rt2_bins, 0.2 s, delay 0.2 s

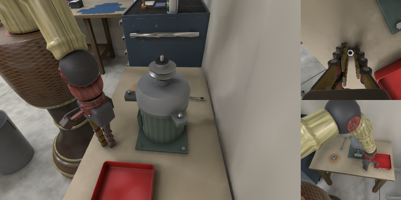R 568 -145 739, 0 0 -100, 100 -9 0, 12. Camera 881 -316 1191, -45 60 -66, 83 55 -6

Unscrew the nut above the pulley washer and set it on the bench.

0 128 128 128 128 128 128 217
